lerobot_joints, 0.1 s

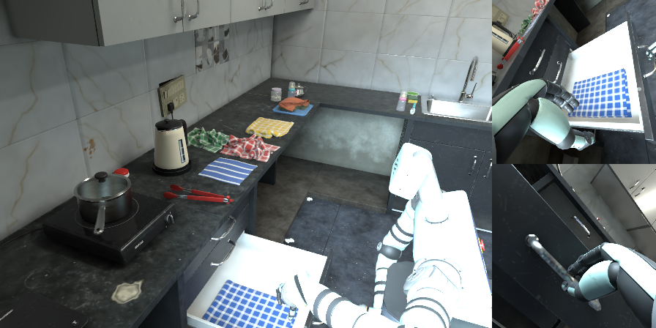R joints 42 17 -89 86 -31 -115 147, 421 -3 466, 76 0 -65, 65 0 76, 1, tips 14 33 103, 19 46 104, 5 47 103. L joints 60 112 -42 124 126 -43 -10, 510 302 752, 0 0 -100, -65 76 0, 43, tips 13 -11 105, 18 -67 105, 3 -67 105. Torso joints 42. Base. Camera 337 1041 1597, 35 -82 -45, -92 -40 2
{"right_j1.pos": 42.4, "right_j2.pos": 17.3, "right_j3.pos": -88.8, "right_j4.pos": 86.3, "right_j5.pos": -30.9, "right_j6.pos": -115.4, "right_j7.pos": 147.5, "right_grip.pos": 1, "right_thumb_x.pos": 14.0, "right_thumb_y.pos": 33.2, "right_thumb_z.pos": 103.3, "right_index_x.pos": 18.5, "right_index_y.pos": 45.6, "right_index_z.pos": 104.1, "right_middle_x.pos": 4.6, "right_middle_y.pos": 47.4, "right_middle_z.pos": 103.3, "left_j1.pos": 59.9, "left_j2.pos": 111.6, "left_j3.pos": -41.9, "left_j4.pos": 123.6, "left_j5.pos": 126.2, "left_j6.pos": -43.3, "left_j7.pos": -10.4, "left_grip.pos": 54, "left_thumb_x.pos": 12.6, "left_thumb_y.pos": -11.4, "left_thumb_z.pos": 104.5, "left_index_x.pos": 17.8, "left_index_y.pos": -67.4, "left_index_z.pos": 105.2, "left_middle_x.pos": 3.5, "left_middle_y.pos": -67.3, "left_middle_z.pos": 105.3, "t1.pos": 42.3, "forward.pos": 0.0, "left.pos": 0.0, "turn_left.pos": 0.0}

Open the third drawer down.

{"right_j1.pos": 42.4, "right_j2.pos": 17.5, "right_j3.pos": -88.5, "right_j4.pos": 87.2, "right_j5.pos": -30.2, "right_j6.pos": -114.9, "right_j7.pos": 146.5, "right_grip.pos": 0, "right_thumb_x.pos": 14.0, "right_thumb_y.pos": 32.2, "right_thumb_z.pos": 103.3, "right_index_x.pos": 17.5, "right_index_y.pos": 45.6, "right_index_z.pos": 104.1, "right_middle_x.pos": 4.6, "right_middle_y.pos": 48.4, "right_middle_z.pos": 103.3, "left_j1.pos": 59.9, "left_j2.pos": 111.5, "left_j3.pos": -41.9, "left_j4.pos": 123.6, "left_j5.pos": 126.2, "left_j6.pos": -43.4, "left_j7.pos": -10.4, "left_grip.pos": 54, "left_thumb_x.pos": 12.7, "left_thumb_y.pos": -12.0, "left_thumb_z.pos": 104.5, "left_index_x.pos": 17.8, "left_index_y.pos": -66.8, "left_index_z.pos": 105.3, "left_middle_x.pos": 3.5, "left_middle_y.pos": -66.9, "left_middle_z.pos": 105.3, "t1.pos": 42.4, "forward.pos": -0.2, "left.pos": 0.0, "turn_left.pos": 0.0}
